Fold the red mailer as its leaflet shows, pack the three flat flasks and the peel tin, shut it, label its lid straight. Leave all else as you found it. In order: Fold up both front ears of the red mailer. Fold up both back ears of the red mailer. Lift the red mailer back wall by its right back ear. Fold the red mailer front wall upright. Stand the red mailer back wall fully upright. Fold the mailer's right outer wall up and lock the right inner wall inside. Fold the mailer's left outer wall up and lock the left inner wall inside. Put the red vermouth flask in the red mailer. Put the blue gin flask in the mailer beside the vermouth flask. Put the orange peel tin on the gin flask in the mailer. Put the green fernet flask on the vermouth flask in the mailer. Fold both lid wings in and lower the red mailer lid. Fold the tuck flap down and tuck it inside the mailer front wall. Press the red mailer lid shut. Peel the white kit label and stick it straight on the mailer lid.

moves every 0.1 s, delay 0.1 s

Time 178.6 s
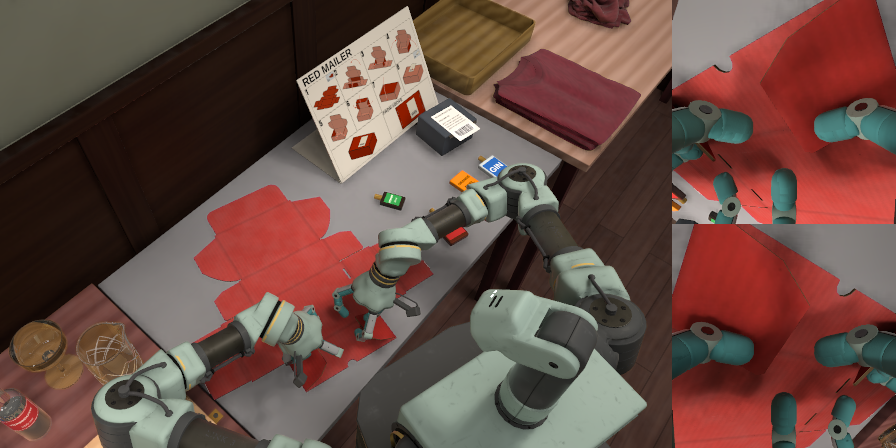C553 R507786395464590477423457452044t500469634i526515633m474515633e592727436 L490787384537590522424543452044t500531634i526485632m474485632e423713321

R495510496498500505500 L506509503503500496500
R498505498 L504505501
R500501499t500500499 L502501500t500500499
R501494500500500499500 L500494500500500501500
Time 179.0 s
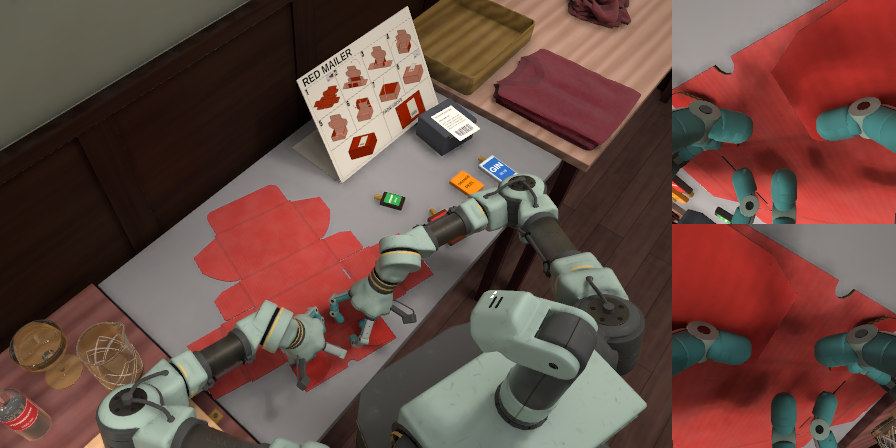C553 R505789394460589476425454453045t500468633i526515633m474515633e593731435 L491789385540588525425547453045t500532634i526485632m474485632e423716320

R502484503501500497500t500501499 L497484499498500502500
R505467508503500495500e493469507 L492468499497500505500t500499500
R507457514504500494500t500501500e495458509 L485457500496500507500
R506462526505500493500 L475462507496500507500t500499500
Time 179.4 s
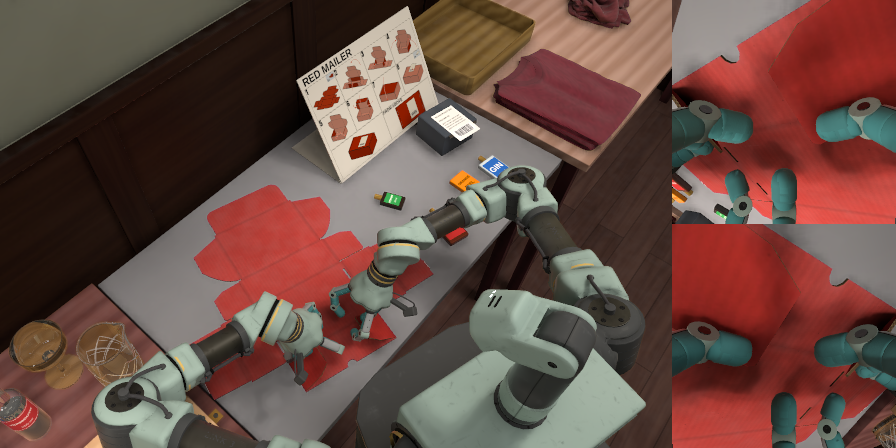C553 R507777398466592479422460451044t500469633i526515633m474515633e591721438 L487778385534592521422540451044t500531633i526485632m474485632e423708321

R503476539504500493500 L464475514496500507500
R499491551504500494500 L455491522496500506500
R498500558503500495500 L450500526496500505500
R500508559503500496500 L447508526497500504500
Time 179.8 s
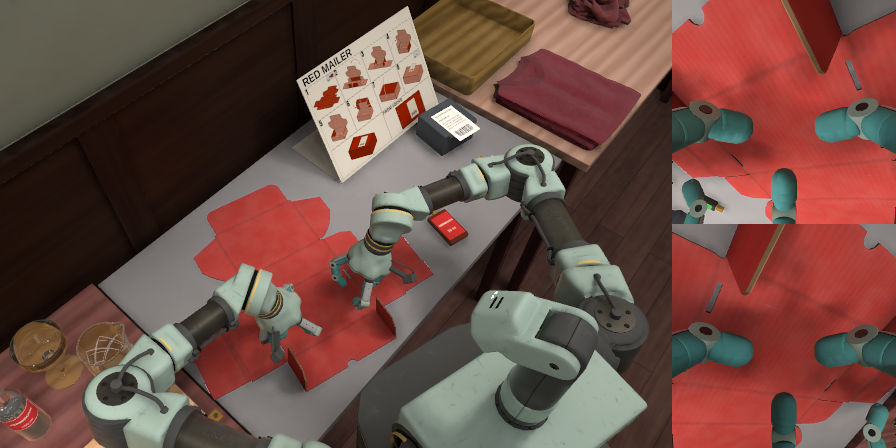C553 R507774414473595483420468450044t500470633i526515633m474515633e592712439 L473774392528595517420533450044t500530633i526485632m474485632e423701322

R502511559503500496500 L446511524497500504500
R503514558503500496500 L446514521498500505500e506503516
R503515558503500496500 L447515521498500505500
R503517556503500497500 L448517520498500504500
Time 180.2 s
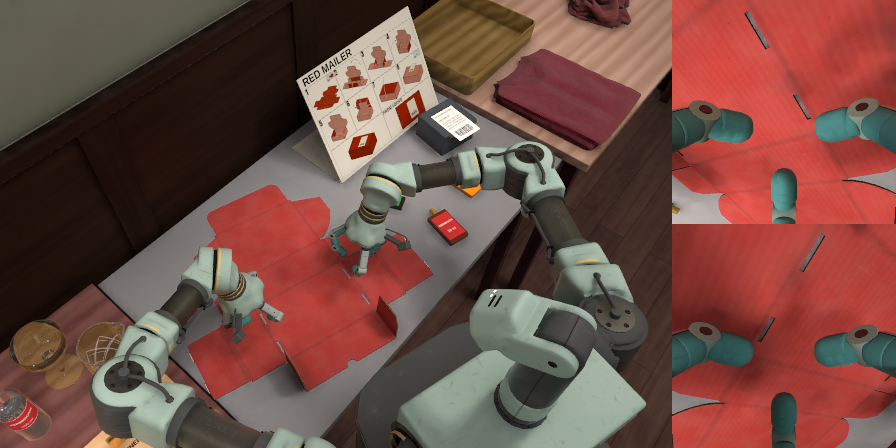C553 R508780436478596485418474449044t500470633i526515633m474515633e591712439 L452779401523596514418527449044t500530633i526485632m474485632e425702327

R503519552503500497500 L452520520498500504500
R501520540 L464520516
R500518526 L477518512
R500511512 L490511505
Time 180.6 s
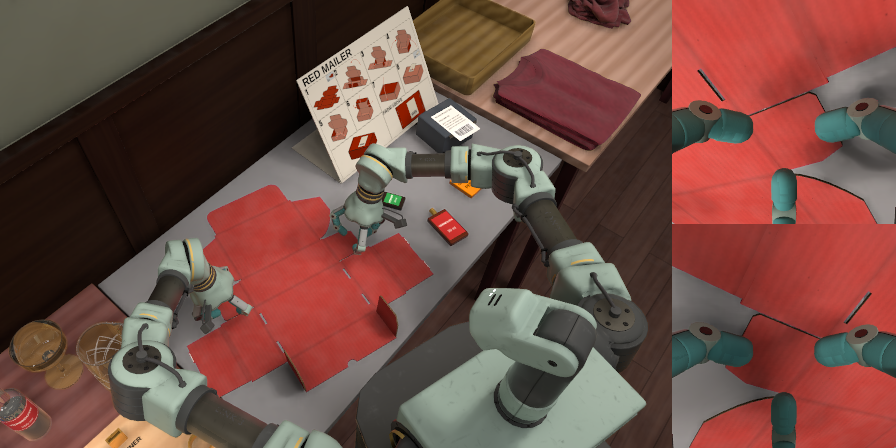C553 R509787453481597487417477448044t500470633i526515633m474515633e586715438 L437787408520597512417523448044t500530633i526485632m474485632e428707334

R501504504 L497504502
hold
hold
R500503498 L502503499500500501500
